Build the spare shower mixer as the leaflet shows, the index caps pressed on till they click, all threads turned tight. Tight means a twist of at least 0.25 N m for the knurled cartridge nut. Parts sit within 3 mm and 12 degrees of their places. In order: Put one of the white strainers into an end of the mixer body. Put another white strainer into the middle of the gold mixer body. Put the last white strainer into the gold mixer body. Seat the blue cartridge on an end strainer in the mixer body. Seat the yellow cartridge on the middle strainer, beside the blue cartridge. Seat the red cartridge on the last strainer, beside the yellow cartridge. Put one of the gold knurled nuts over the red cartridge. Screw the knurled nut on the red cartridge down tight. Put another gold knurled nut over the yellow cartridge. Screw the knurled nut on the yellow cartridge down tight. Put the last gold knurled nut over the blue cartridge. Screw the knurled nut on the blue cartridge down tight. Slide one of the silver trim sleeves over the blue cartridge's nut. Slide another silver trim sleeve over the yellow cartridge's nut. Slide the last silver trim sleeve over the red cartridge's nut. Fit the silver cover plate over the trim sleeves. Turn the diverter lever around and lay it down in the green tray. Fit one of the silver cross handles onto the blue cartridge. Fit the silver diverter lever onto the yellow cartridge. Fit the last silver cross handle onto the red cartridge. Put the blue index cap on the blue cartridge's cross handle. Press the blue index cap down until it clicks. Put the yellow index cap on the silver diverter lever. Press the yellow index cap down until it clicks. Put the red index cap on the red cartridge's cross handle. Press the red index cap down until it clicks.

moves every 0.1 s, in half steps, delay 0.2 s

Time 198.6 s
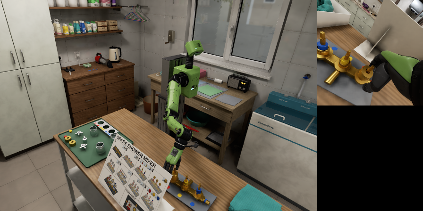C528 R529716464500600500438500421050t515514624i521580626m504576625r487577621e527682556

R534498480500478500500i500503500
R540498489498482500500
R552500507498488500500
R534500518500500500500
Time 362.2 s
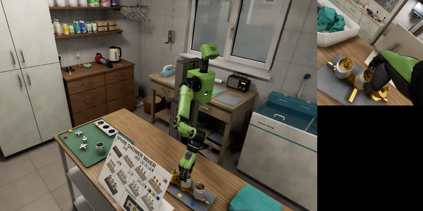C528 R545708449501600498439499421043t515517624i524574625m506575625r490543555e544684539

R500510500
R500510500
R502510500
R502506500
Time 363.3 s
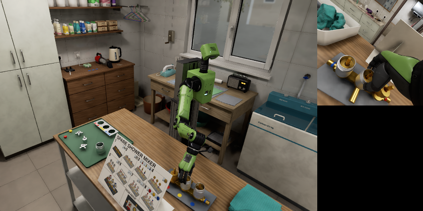C528 R545712449501600498439499421046t514515624i524576625m506576625r490543555e544686539

R500496500t500493500i500508500m500508500r500499503
R500484500i500508500r500499505
R500470500500498500500t501498500i500503500m500503500r500499505
R500454500502496500500t501498500i500503500m501503500r500499505
R500440500502494500500r500499505
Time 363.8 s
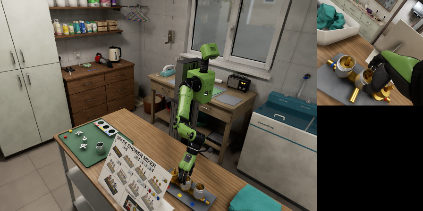C528 R545711449501600498439499421059t514509624i524583626m506583625r490542558e544685539

R502424500502492502500r500499505
R508416504502488502500t500499500m500501500r500499503
R530428514502486502500r500499502
R556450525502484500500
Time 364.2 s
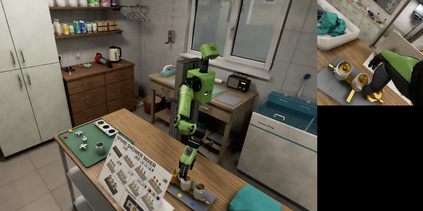C528 R545698449501600499442500418063t515508624i524586626m507586625r490541564e544680536

R574476531502482500500
R583492535500480500500
R587500537500480500500
R587500535500478500500
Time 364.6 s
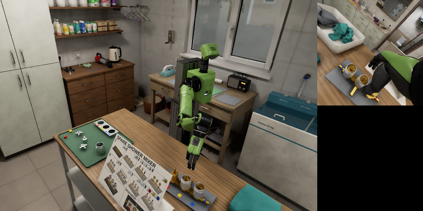C528 R556687454500600500452500412064t515507624i524586626m506586625r490540566e549678535

R580500531500478500500
R572498529502478500500
R558498523502482500500
R544500517500486500500
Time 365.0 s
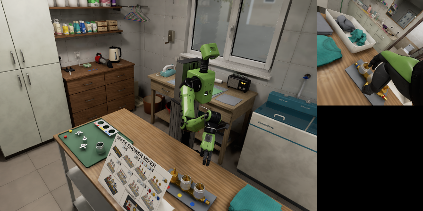C528 R573687462500600500467500406064t515507624i524586626m506586625r490540566e556684537

R524500510
R508500502
hold
R502500500
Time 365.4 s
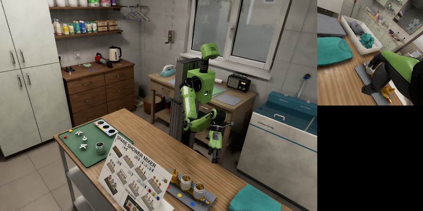C528 R582687466500600500477500403064t515507624i524586626m506586625r490540566e561687538

R502498500500500500500
B501500494
B502500484
B503500472
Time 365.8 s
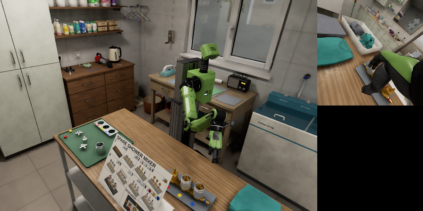C528 R583687466500600500477500403064t515507624i524586626m506586625r490540566e561686538

B505500461
R498500500 B507500451
R498500500 B508500443
B508500436
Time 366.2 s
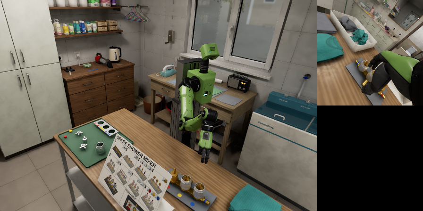C528 R566687465500600500468500405064t515507624i524586626m506586625r490540566e553686539

B509499429
R498500502 B510499424
B510499422
B510499421
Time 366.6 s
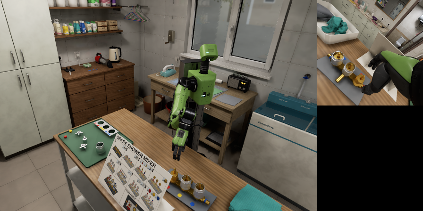C528 R531687469500600500450500413064t515507624i524586626m506586625r490540566e534686544

B510499422
B510499424
B510499428
B509499435
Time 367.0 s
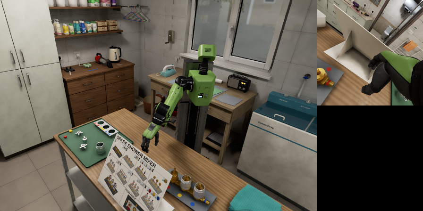C528 R491687483500600500431500428064t515507624i524586626m506586625r490540566e512686555

B508499441
B506500450
R502498500 B505500460
B504500471
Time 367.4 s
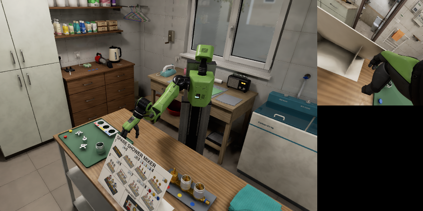C528 R462687500500600500418500442064t515507624i524586626m506586625r490540566e496686568

B502500481
hold
R502500500
hold
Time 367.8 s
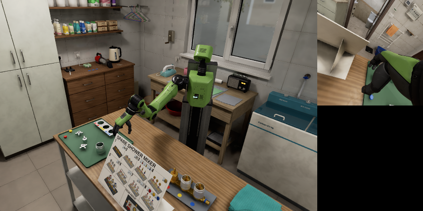C528 R452687509500600500414500449064t515507624i524586626m506586625r490540566e489686575

hold
hold
hold
R484500506500506500500
R466500512500510500500
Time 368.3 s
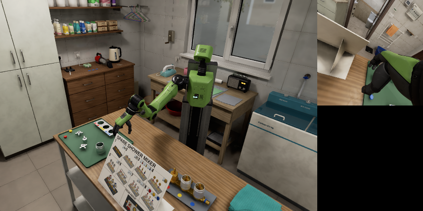C528 R452687509500600500414500449064t515507624i524586626m506586625r490540566e489686575

R448498519500516500500
R434500523500518500500
R422500525500520500500
R416500529500520500500
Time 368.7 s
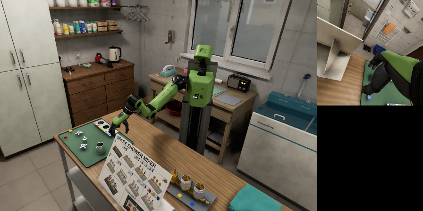C528 R446687511500600500411500455064t515507624i524586626m506586625r490540566e486684577

R412498531500518502500
R414498531500516502500
R422500529500512502500
R430500527500508502500
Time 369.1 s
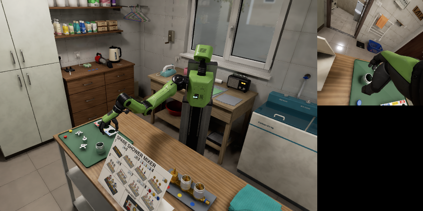C528 R428687517501600500405501468064t515507624i524586626m506586625r490540566e480678580

R444500521500506502500
R458500515
R476498508
hold
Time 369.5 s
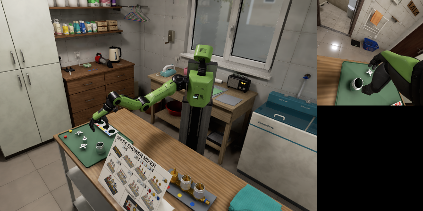C528 R413687522501600500403501474064t515507624i524586626m506586625r490540566e476672582

hold
hold
R502516500500502500500
R500534500500506500500
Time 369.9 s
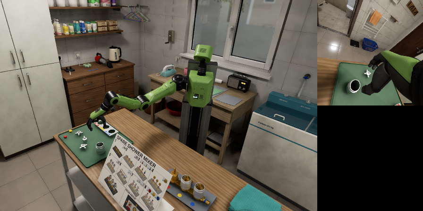C528 R410687523500600500403500475064t515507624i524586626m506586625r490540566e475670582

R500550500500508500500
R500560500500508500500
R502572500500506500500
R502580498500506500500
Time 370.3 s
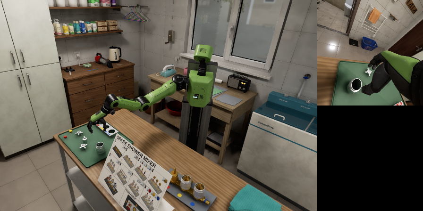C528 R409693523500600500402500478064t515507624i524586626m506586625r490540566e475673583

R500578500
R500570500500502500500
R500556500
R502544500
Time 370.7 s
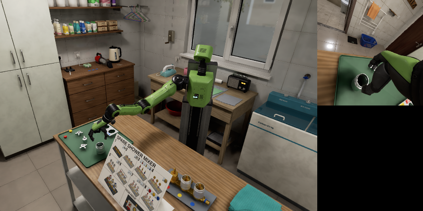C528 R410710523500600500402500482064t515507624i524586626m506586625r490540566e477680585

R502528500
R500516500
R500508500
hold
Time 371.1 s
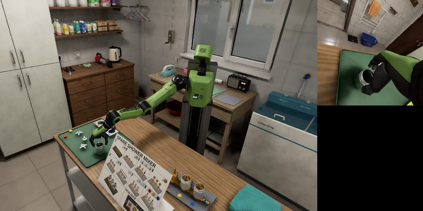C528 R410720523500600500402500483064t515507624i524586626m506586625r490540566e478684586

hold
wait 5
R498498502t500505500i500495500m500495500
R498498504
Rt500505500m500495500
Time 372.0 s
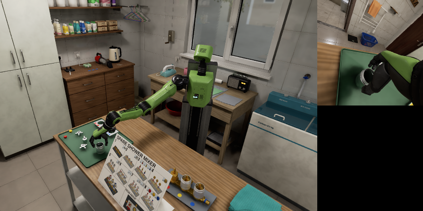C528 R410721523500600500402500483064t515507624i524586626m506586625r490540566e479684586

R500500500500500500500t500504500i500495500m500495500
R500500500t500504500i500495500m500495500
Rt500504500i500495500m500495500
Rt500504500i500495500m500495500
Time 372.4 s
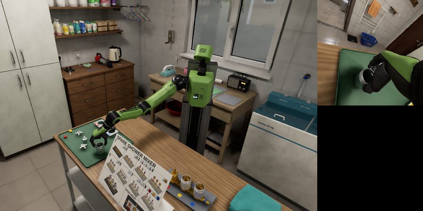C528 R409720524500600500402500483053t515512624i524581626m506580625r490540566e478684587

Rt500504500i500495500m500495500
Rt500499500i500494500m500500499
Rt500507499i500497499m500497499r500500499
Rt501516498i499495499m500494498r500500497
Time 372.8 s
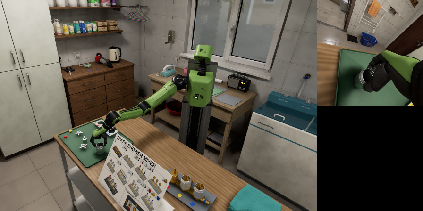C528 R409720524500600500402500483046t515515625i524575626m506575626r490540566e478684587

R500498500t501523496i499493498m500490498
R500486500i499491498r500500497
R500470500500502500500t501521496i499489498m500488497r500500497
R502452502
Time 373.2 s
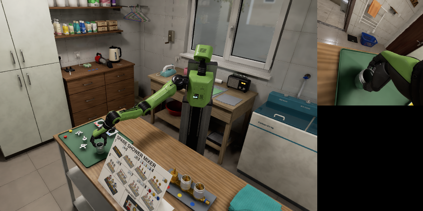C528 R409720524500600500402500483043t515517624i524574625m506575625r490540563e478684587

R502438500500500500500t502521496r500500497
R500422500500496500500
R500408500500494500500r500501497
R506402500500492500500
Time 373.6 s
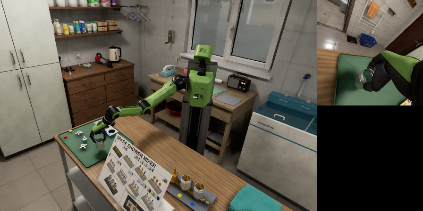C528 R409709524500600500401500483043t515517624i524574625m507575625r490540560e477681586

R516408496500490500500
R544434485500488500500r500501498
R572466475500488500500
R588488469500488500500
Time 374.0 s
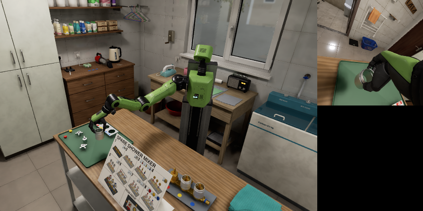C528 R412689523500600500403500477043t515517624i524574625m507575625r490541558e475673583

R592496467500486500500r499501499
R594500467500482498500
R592502467500480498500
R586500469500478498500
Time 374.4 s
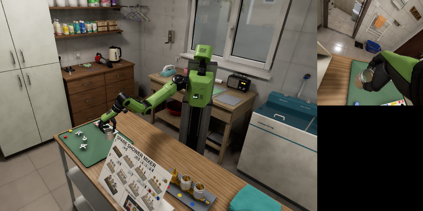C528 R430686517499600500406499467043t515516624i524574625m507575625r490542556e480679581

R576500471502478498500
R560500477500482498500
R546500481500486500500
R526500490
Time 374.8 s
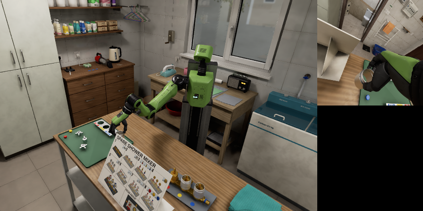C528 R448687511500600500412500453043t515516624i524574625m507575625r489543556e486685577

hold
R502500498
hold
R502498498500500500500
Rt503521496i498490498
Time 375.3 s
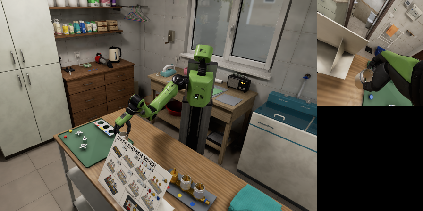C528 R452687509500600500414500449043t515516624i524574625m507575625r489543556e489687576

hold
hold
hold
R518500490500494500500
